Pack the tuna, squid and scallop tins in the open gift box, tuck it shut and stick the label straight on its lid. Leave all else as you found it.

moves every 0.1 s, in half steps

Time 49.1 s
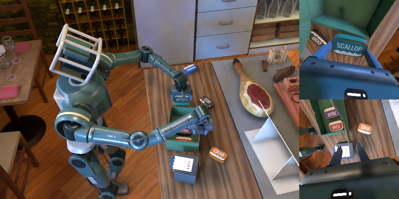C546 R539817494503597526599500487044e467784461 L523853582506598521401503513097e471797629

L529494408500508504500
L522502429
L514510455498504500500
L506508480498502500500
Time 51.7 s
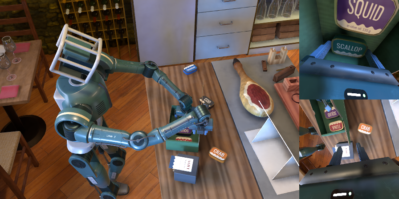C546 R539817494503597526599500487044e467785461 L528879565505598520402501518105e476808609

L500492500
L500476500
L500452500
L500426500
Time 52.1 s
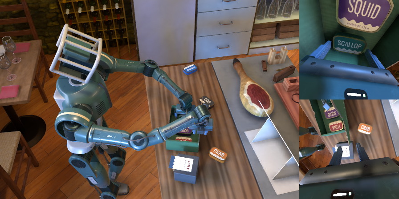C546 R539817494503597526599500487044e467785461 L528873565505598520402501518105e476806611

L500406502498500502500
L499402510494500504500
L502402520490502503500e499456536
L503404532484502505500e495456544
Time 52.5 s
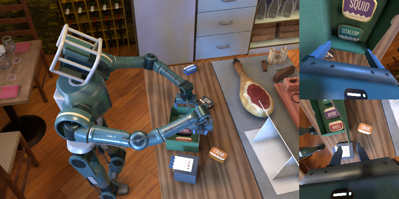C546 R539817494503597526599501487044e467784461 L528853568504599516402501519105e477798617

L505406541477502506500e488460549
L505408543475500506500
L507406543476498502500
L509406543476496498500
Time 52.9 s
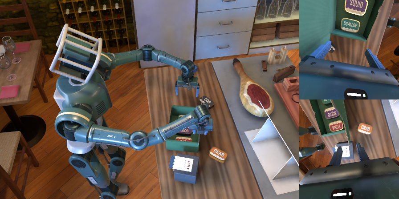C546 R539817494503597526599500487044e467784461 L529832577500600499402501519105e474790627

L525416540476494498500
L549432538476494500500
L568456531478496502500
L574480522484500505500
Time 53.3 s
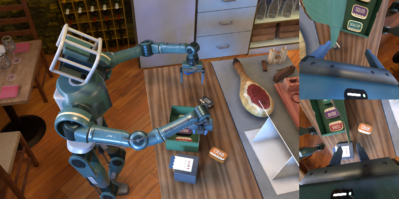C546 R539817494503597526599500487044e467784461 L539817585500598482401503515105e474784628

L575496518488500503500
L563502513490500501500
L547506510494500502500
L526506504498500502500
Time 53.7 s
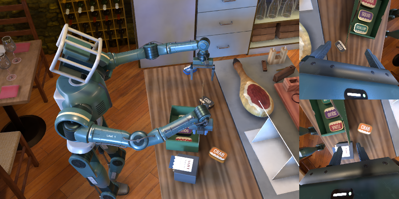C546 R539817494503597526599500487044e467784461 L553816588497596473401501516105e481778612

L510504501
hold
hold
hold
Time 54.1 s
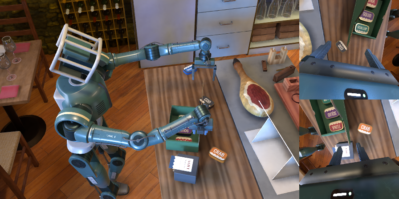C546 R539817494503597526599500487044e467784461 L554817588497596474401501516105e482777609

hold
hold
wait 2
R501512508500500500482 L498514496500502500460
R501526514500498498500 L498530494500502500460
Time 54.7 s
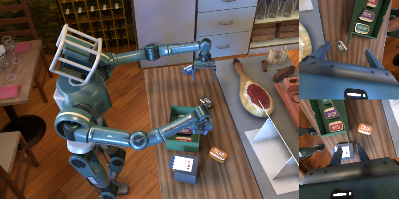C546 R539819495503597526599500487040e467785461 L554819587497596474401501516099e482778610

R501536516 L499540492500502500460
R503538512 L499540490500500500460
R501534512502500500500 L499536490500500500460
R501528508 L499528492500500500460
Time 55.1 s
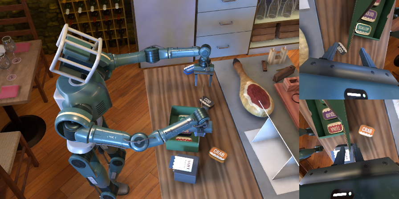C546 R539826498503596526599500488026e467789462 L553827585496596474401501517063e481783611

R502516504 L498516496500500500460
L500504500500500500467
L500500500
hold
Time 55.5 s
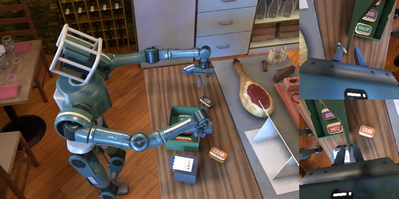C546 R539828498503596526599500488026e467790463 L553828585496596474401501517027e481784611

hold
R500500500500500500474 L500500500500500500474
hold
hold
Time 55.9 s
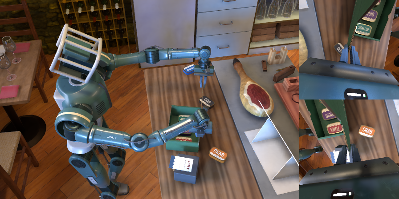C546 R539828498504596526599500488012e467790463 L553828585496596474401501517003e481784611

hold
hold
hold
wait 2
R498500500500502500500
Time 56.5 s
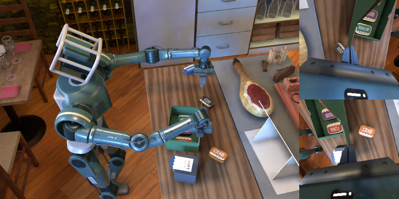C546 R539828498504596526599500488002e467790463 L553828585497596474401501517001e481784611

R496500500500508500500 L496500502500492500500
R492500501500514500500 L492500501500484500500
R488500503500524500500 L488500501500476500500e483510543
R486498503500530500500 L484500501498470500500
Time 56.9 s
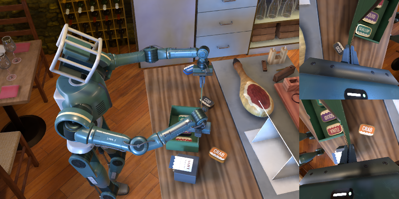C546 R538828498507596526597499477002e466793459 L552828585500596473400501506001e479786617

R484498505500534500500 L482498501498466500500
R483498507500536502500 L482498499500466502500
R483500507500536502500 L484498497500466502500
R485500507500534502500 L484500497500466502500
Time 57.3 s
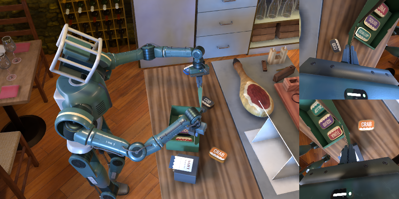C546 R535827500513596523588499453002e463798455 L548828585506596474402501481001e475789625

R485500509500534502500 L482498495500466500500
R485500509500534500500e495508490 L483498493500468500500
R485498511500536500500 L485498493500468500500
R487500511502536502500 L487498491500466502500
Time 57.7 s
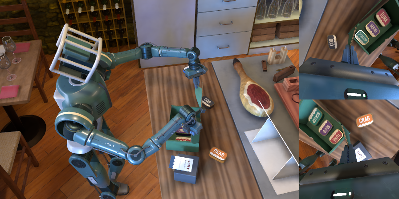C546 R532827502519596519573499432002e462801453 L545828584512596476409501458001e472791631

R489500513502534502500 L487500491500466502500
R491500513500534500500 L487498491500466500500
R491498515500534500500 L485498491500466500500
R491500515502536500500 L487498489500466500500
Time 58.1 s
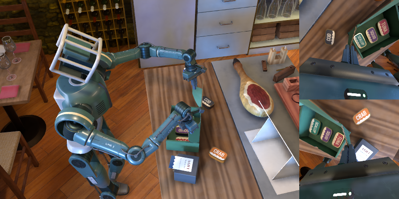C546 R529827505523596514553500415002e462803454 L541828582518596479423500436001e470792633

R491500515502534502500 L489500487498468500500
R493500515500534502500 L489500487498468502500
R493500515500534502500 L489498485500466502500
R495500516502534500500 L491498483500466500500
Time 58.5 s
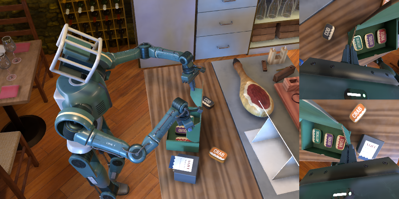C546 R528827508525596508529500404002e462804458 L539828579522596484441500419001e469793633

R495500516502534500500 L491498483500466500500
R495500518500534498500 L491500483498468498500e502494500
R494500520500534498500 L489502485498468498500e500496502
R492502519500534496500 L487500485498466496500e500506498
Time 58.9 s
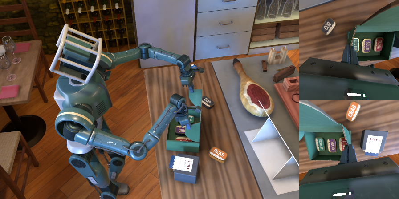C546 R527828512528596501504500400002e463805462 L537828576526596489463500407001e470793633

R489504517501532492500 L485504483497468492500e496512502
R485508517501530486500 L481506484495470488500e489512511
R479512516502524480500 L475512490496474480500
R473518514500518472500 L470518496494482473500
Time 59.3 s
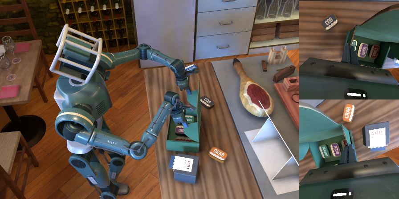C546 R524829515537593494481501402002e462810464 L533830573537593494486499401001e467796635

R469522510499512468500 L468522499494490469500
R467524507497506468500e476534472 L468526501495494467500
R467528505497502468500 L468528503495496467500
R469530506497500468500 L469532506497498468500
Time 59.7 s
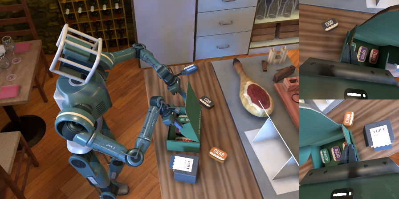C546 R517835517559580489476504403002e456818459 L526835573559580491491496401001e458800644

R471532506497500468500 L471534506497500468500
R474534504497500468500 L473536506497500468500
R476534504495500467500 L478538504497500468500
R478536504495500467500 L480538504497500468500
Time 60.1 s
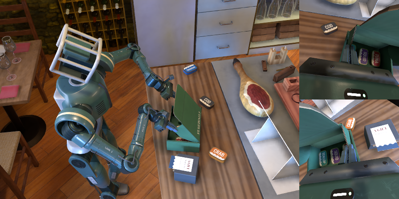C546 R511842518577563486477506403002e450825455 L520842574577562488490494401001e448805650

R480536502497500468500 L482540505497500468500
R484536503497500468500e479520492 L484540503497500468500
R488530503496500474500 L490534503498500474500
R492520501497500482500 L494526502499500482500
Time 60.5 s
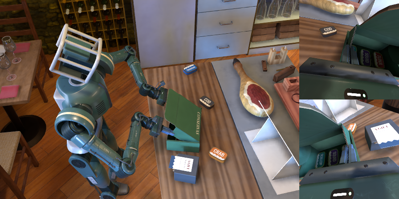C546 R508850519589543484479507403002e445830454 L516850575590542486488493401001e440811652

R496510502499500490500 L498514500499500492500
hold
L500502500
hold
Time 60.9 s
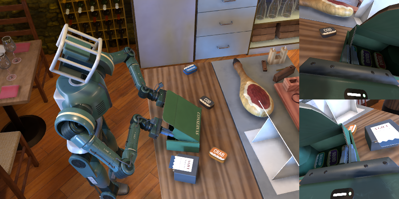C546 R507851519591539483479508403002e444831454 L516851575591538486488492401001e439813652

R500498500500498500522
hold
R500500500500500500500
hold
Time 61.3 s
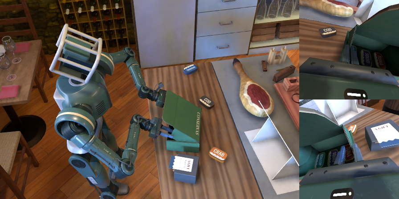C546 R507851519591539484479508402024e444831454 L516851575591538486488492401001e439813652

R498500500
R486494499
R472488498
R465486489500498500500
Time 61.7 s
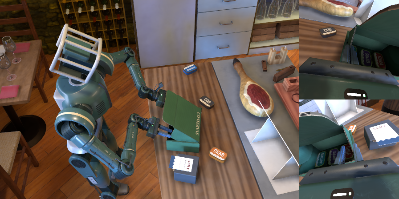C546 R503849519591539484480508402024e443831453 L516851575591538486488492401001e439813652

R466484479500494500500
R479482480498484500500e496482452
R497482488496474500500e500468444
R506480494496468500500
